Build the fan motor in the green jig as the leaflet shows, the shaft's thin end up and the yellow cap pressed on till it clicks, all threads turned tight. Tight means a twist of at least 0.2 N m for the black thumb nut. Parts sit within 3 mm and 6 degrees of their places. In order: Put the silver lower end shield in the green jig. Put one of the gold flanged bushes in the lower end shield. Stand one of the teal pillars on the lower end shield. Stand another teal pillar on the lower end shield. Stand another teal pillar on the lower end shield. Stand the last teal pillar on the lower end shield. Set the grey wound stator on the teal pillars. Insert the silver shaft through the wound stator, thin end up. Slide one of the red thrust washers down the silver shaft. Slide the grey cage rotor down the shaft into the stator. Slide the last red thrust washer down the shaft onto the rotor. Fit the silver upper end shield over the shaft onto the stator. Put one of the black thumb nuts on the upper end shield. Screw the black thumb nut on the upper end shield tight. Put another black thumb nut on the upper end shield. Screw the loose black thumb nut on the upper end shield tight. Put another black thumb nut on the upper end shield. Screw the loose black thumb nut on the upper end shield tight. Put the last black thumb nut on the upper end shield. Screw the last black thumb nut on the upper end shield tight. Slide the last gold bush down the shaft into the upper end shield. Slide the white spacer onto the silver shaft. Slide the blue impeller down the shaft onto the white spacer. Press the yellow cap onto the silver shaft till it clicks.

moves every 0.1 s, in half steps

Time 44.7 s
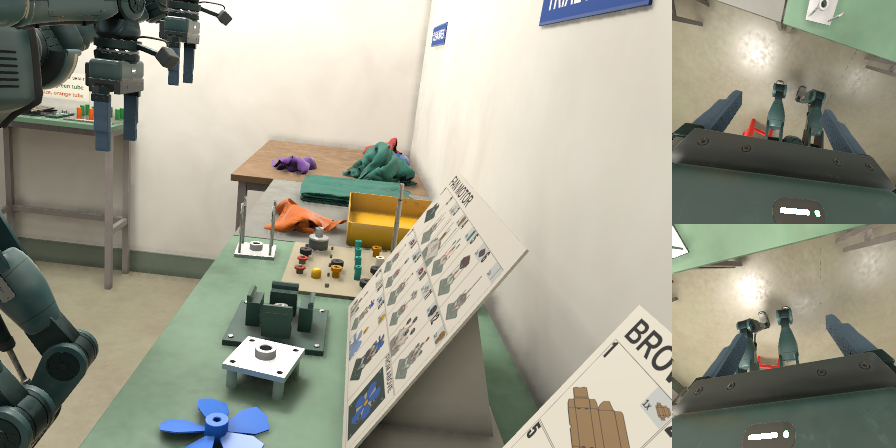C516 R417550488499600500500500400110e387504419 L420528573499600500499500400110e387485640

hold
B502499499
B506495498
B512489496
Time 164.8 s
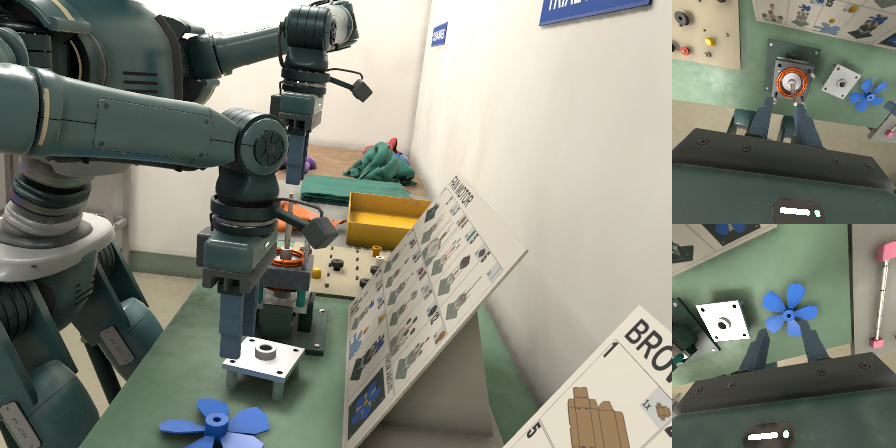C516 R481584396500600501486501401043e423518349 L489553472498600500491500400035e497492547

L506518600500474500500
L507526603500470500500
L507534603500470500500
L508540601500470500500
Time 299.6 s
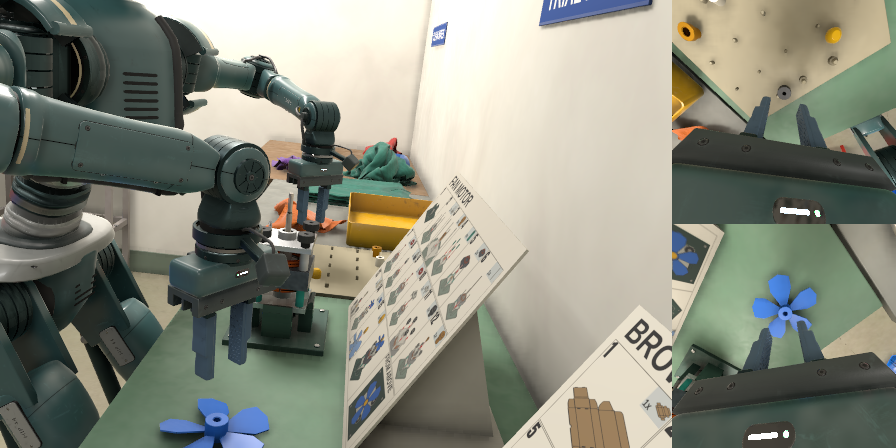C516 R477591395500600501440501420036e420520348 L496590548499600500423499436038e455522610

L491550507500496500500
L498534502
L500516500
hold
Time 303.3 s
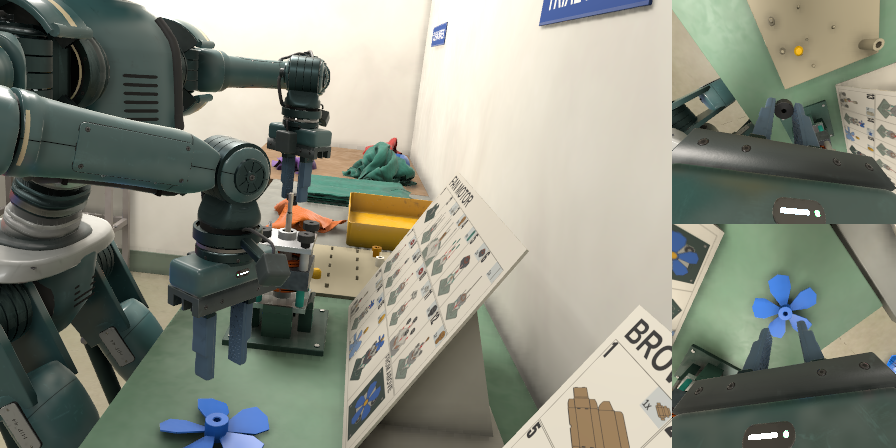C516 R477591395500600501440501420036e420520348 L487568509499600500584501445025e487517584

L482460404498396500500
L482462404498396500500e547464398
L482466402498396500500e538460393
L483474408500404500500e529468401
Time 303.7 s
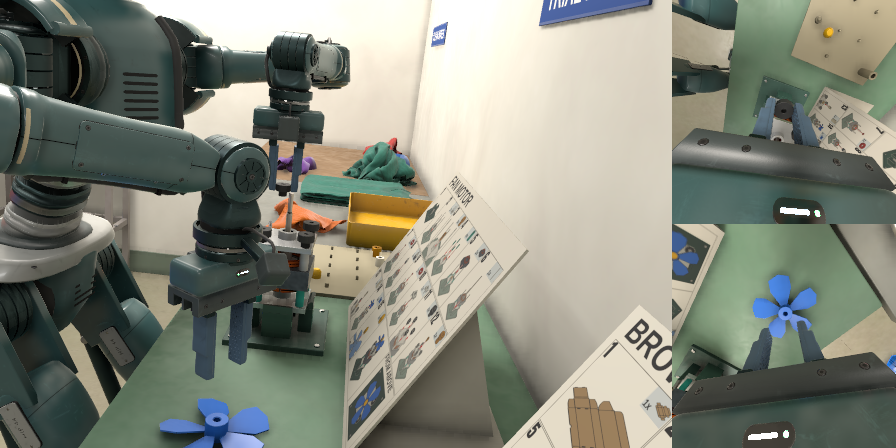C516 R477591395500600501440501420036e420520348 L483560488500600500598500517025e498510562

L483482418500416500500e518472414
L488492439498436500500
L492502460498456500500
L497514481498476500500
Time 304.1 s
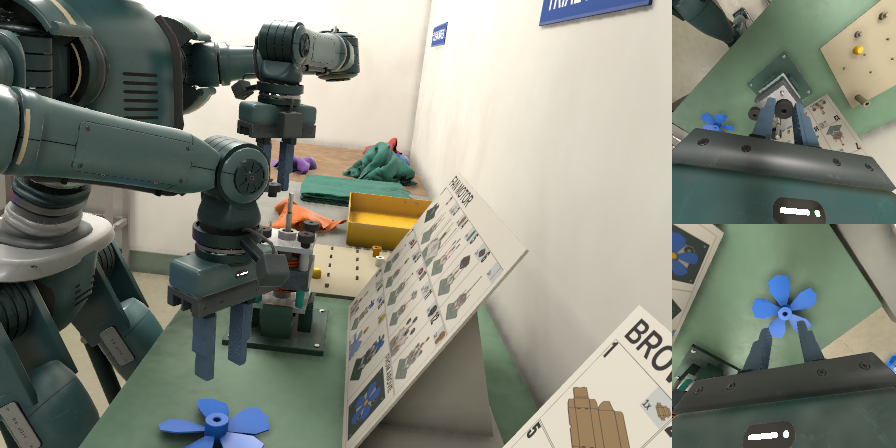C516 R477591395500600501440501420036e420520348 L480558475500600500579500562025e501506547

L499522494
L500518500
hold
hold
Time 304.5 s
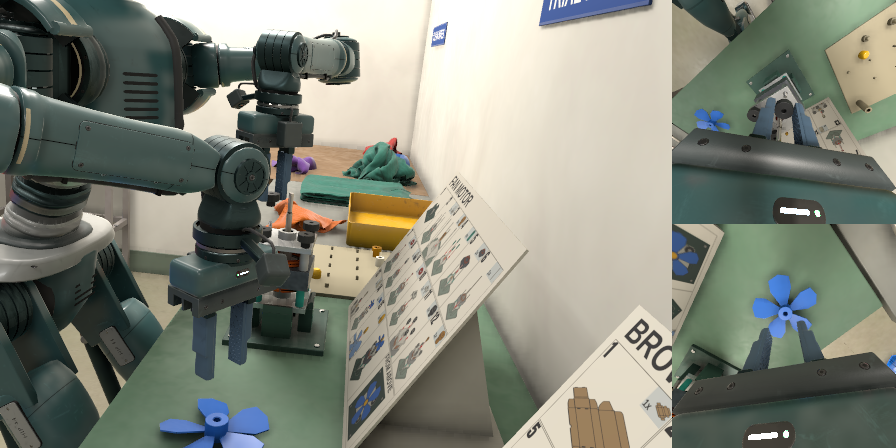C516 R477591395500600501440501420036e420520348 L480562474500600500577500564025e501507546

hold
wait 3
L500514502
L502528502502498500500
L502532502
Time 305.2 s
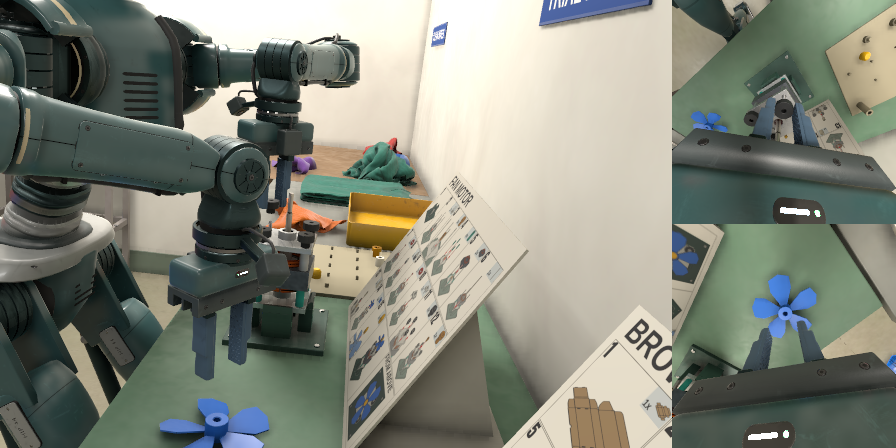C516 R477591395500600501440501420036e420520348 L480565474500600501576500565025e502509546

L500524500
L500520500
L500516500
L500510500
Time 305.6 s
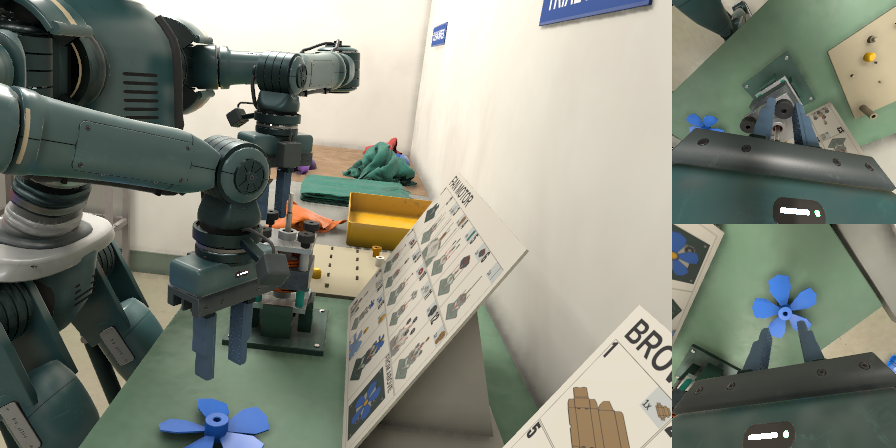C516 R477591395500600501440501420036e420520348 L480569474500600501576500565025e502511546

hold
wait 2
L500504500
L500508500500508502500
L500506500500550502500
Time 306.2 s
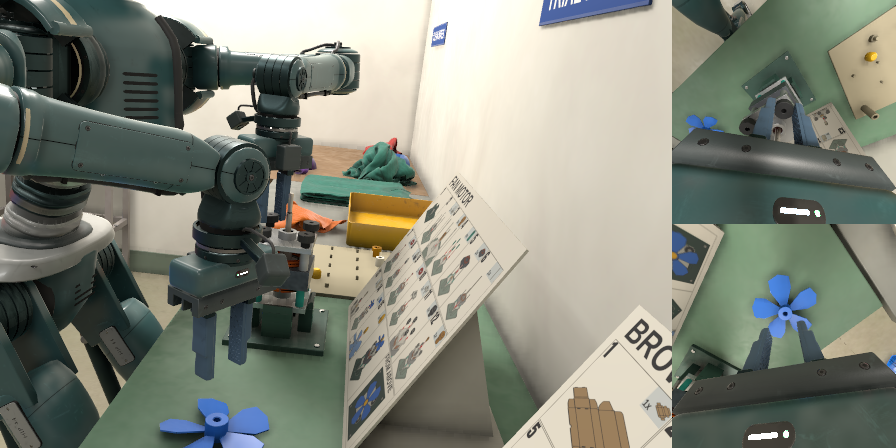C516 R477591395500600501440501420036e420520348 L480570474500600501576500564025e502512546

L498502500500594500500
L498502500500616500500
L498502500500620502500
L498502500500622502500
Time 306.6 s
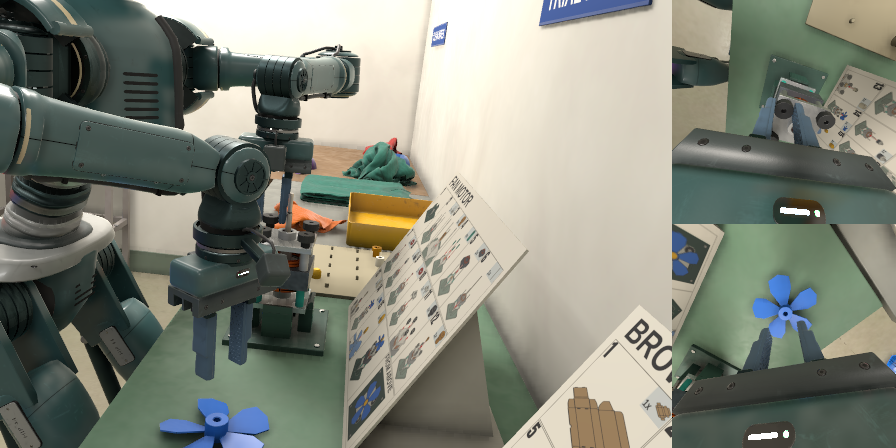C516 R477591395500600501440501420036e420520348 L480570474499600501600501492025e502514546

L498502500500620502500
L496502501500620502500
L496502501502620502500
L496502501502622502500e500502498
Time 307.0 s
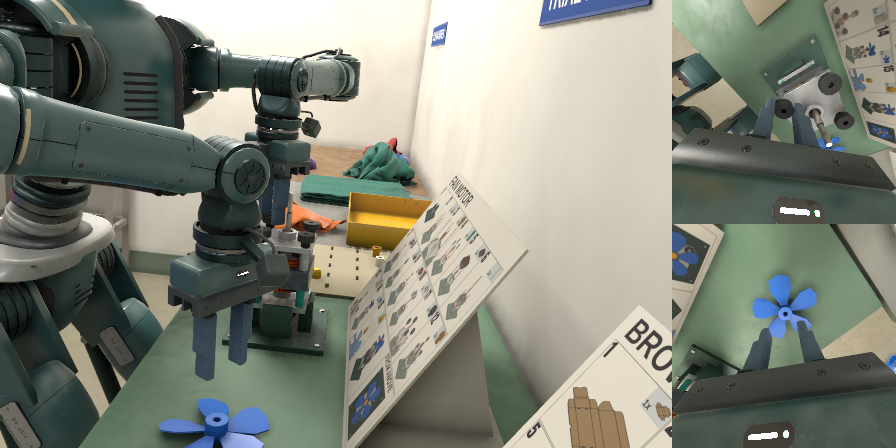C516 R477591395500600501440501420036e420520348 L481570474500600501558501418025e502515546

L496502501502622502500
L496502501502622502500
L496502501502620502500
L495502503502620502500
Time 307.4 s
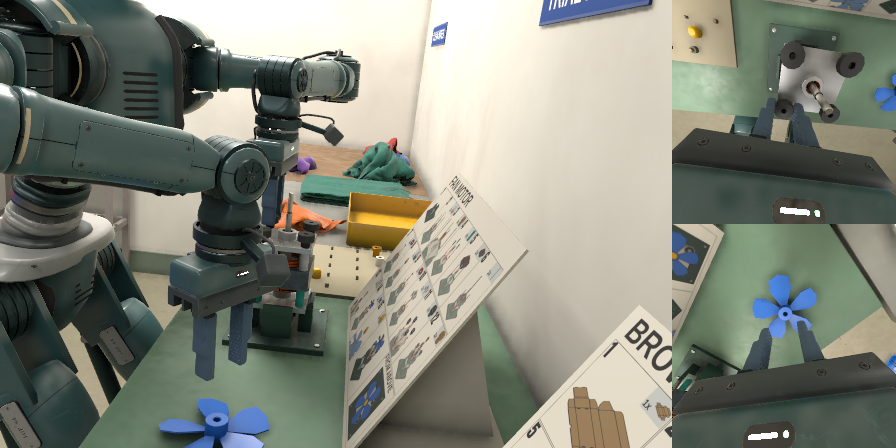C516 R477591395500600501440501420036e420520348 L481570474500600500484500401025e502516546

L495502503502622502500
L495502503502622500500
L495502503502622500500
L497502504504620501500
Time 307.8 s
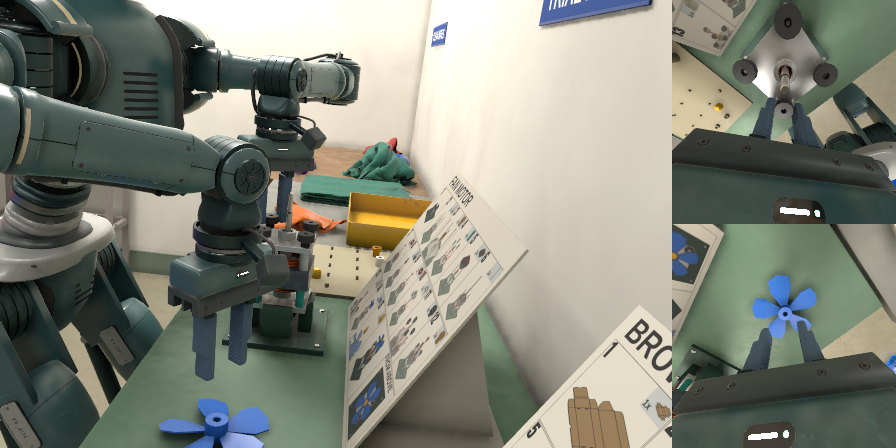C516 R477591395500600501440501420036e420520348 L481570474500600500408500460025e502517546

L497502504504612501500
L497502504502572500500
L497502504502528500500
hold
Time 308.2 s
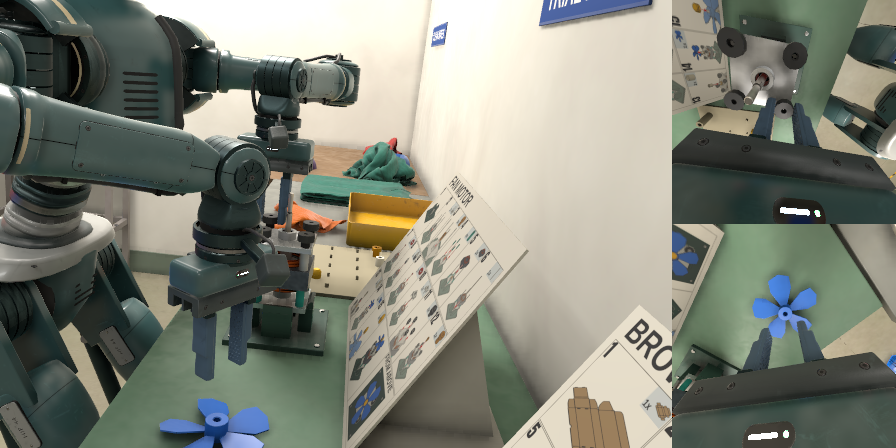C516 R477591395500600501440501420036e420520348 L480570474500600500401500513025e502518546

hold
L500500500500500500500
hold
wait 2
L500500502500500500510
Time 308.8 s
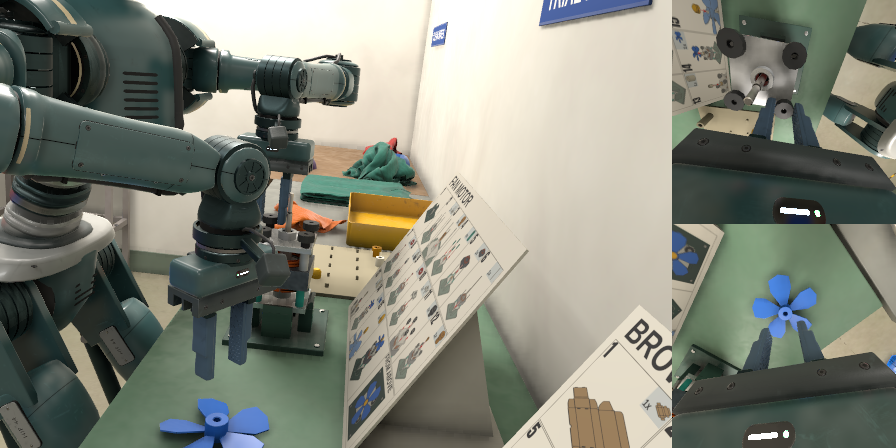C516 R477591395500600501440501420036e420520348 L480570474500600500401500514025e502518546

L497502504500492500509
L497502504502450500500
L500500502502408500500
L502500500500388500500
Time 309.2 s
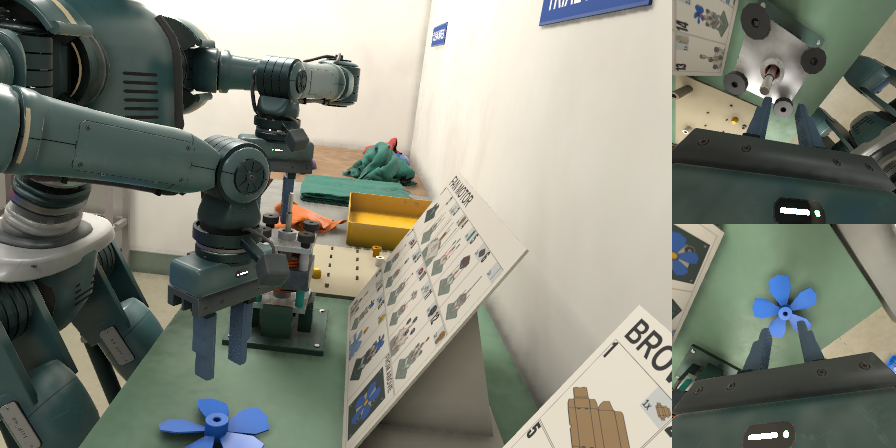C516 R477591395500600501440501420036e420520348 L480571474499600501405500470034e502518546

L500500500500382498500
L500500500500380498500
L500500498500382500500
L500500500498382500500e499494504
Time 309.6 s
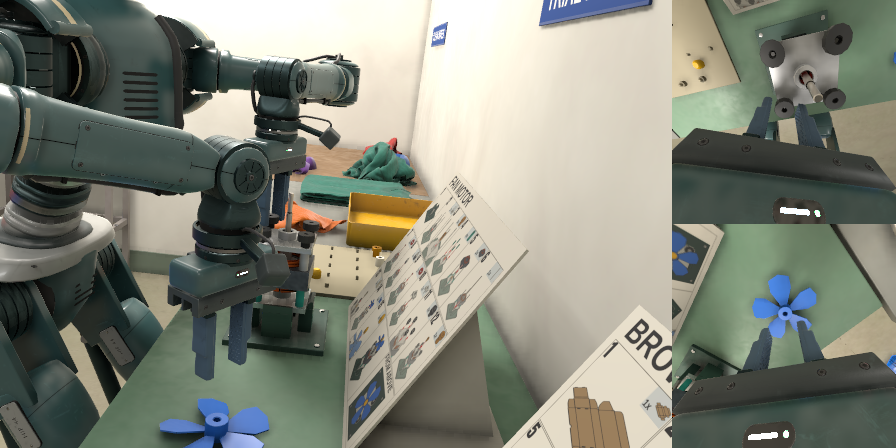C516 R477591395500600501440501420036e420520348 L480571474499600501462501408034e502518546

L500500500500382500500
L500500500500382500500
L500500500500382500500
L500500500500382498500
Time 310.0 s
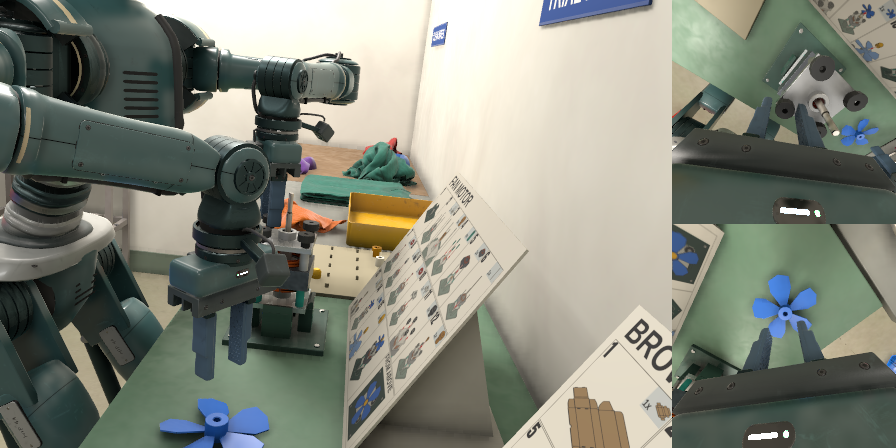C516 R477591395500600501440501420036e420519348 L480571474499600501546501411034e502517546

L500500500500382498500
L500500500500382500500e500492502
L500500500500382500500
L500500500500382500500
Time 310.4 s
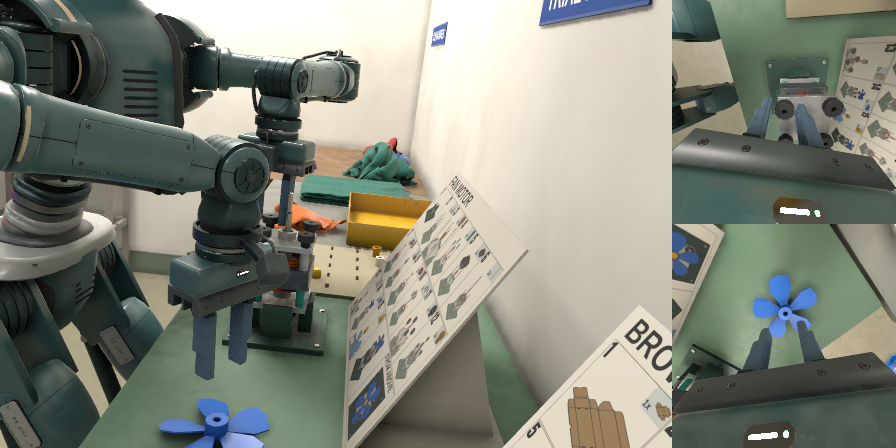C516 R477591395500600501440501420036e420519348 L480571474499600501597501478034e502516546

L498500500500382498500
L500500500500382498500
L500500500500382498500e500492500
L500500500500382500500
